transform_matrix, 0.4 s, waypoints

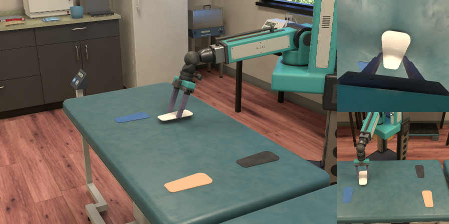R 580 361 34, 25 28 -93, -73 68 0, 76. Camera -41 2218 799, 31 -88 -36, -95 -32 -3
matrix: -0.629 -0.734 0.254 0.580 -0.681 0.679 0.276 0.361 -0.375 0.001 -0.927 0.034; gripper: 0.076

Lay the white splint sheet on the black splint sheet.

matrix: -0.635 -0.728 0.258 0.477 -0.675 0.686 0.272 0.457 -0.375 -0.001 -0.927 0.052; gripper: 0.071
